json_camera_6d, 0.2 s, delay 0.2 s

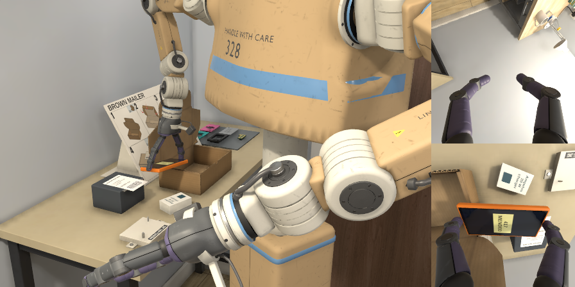R -155 59 1467, -14 95 28, -53 16 -83, 126, tips 0 -81 142, 0 80 143. L -124 158 561, -88 43 19, -29 -17 -94, 47, tips 0 33 146, 0 -32 147. Base. Camera 666, 0 -94 -33
{"right": {"position": [-0.155, 0.059, 1.467], "rotation": [0.836, 0.266, -0.480, -0.530, 0.165, -0.832], "gripper": 0.126, "thumb": [0.000, -0.081, 0.142], "index": [0.000, 0.080, 0.143]}, "left": {"position": [-0.124, 0.158, 0.561], "rotation": [0.372, 0.886, -0.277, -0.292, -0.172, -0.941], "gripper": 0.047, "thumb": [0.000, 0.033, 0.146], "index": [0.000, -0.032, 0.147]}, "base": [0.000, 0.000, 0.000]}

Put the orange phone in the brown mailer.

{"right": {"position": [-0.095, 0.034, 1.564], "rotation": [0.863, 0.307, -0.401, -0.478, 0.242, -0.844], "gripper": 0.126, "thumb": [0.000, -0.047, 0.150], "index": [0.000, 0.028, 0.150]}, "left": {"position": [-0.125, 0.157, 0.561], "rotation": [0.372, 0.886, -0.278, -0.292, -0.172, -0.941], "gripper": 0.048, "thumb": [0.000, 0.033, 0.146], "index": [0.000, -0.032, 0.147]}, "base": [0.000, 0.000, 0.000]}
